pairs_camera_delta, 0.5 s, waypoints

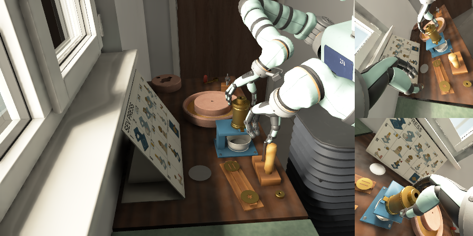R 217 -53 974, 5 86 51, -98 -6 20, 64, tips 12 1 104, 18 77 105, 3 77 105. L 207 43 700, 5 85 52, 60 39 -70, 25, tips 13 -20 104, 18 -58 105, 3 -58 105. Base. Camera 661, -5 -85 -52

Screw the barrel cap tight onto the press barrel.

R: position x=+0 y=-1 z=+2 rotation rx=-2.9 ry=-47.2 rz=-28.6 grip=+1 thumb thumb_x=+0 thumb_y=+0 thumb_z=+0 index index_x=+0 index_y=-1 index_z=+0 middle middle_x=+0 middle_y=+0 middle_z=+0 | L: position x=+0 y=-1 z=+1 rotation rx=-0.1 ry=+0.0 rz=+0.0 grip=+1 thumb thumb_x=+0 thumb_y=-1 thumb_z=+0 index index_x=+1 index_y=-1 index_z=+0 middle middle_x=+0 middle_y=+0 middle_z=+0 | base forward=+0 left=+0 turn_left=+0.0
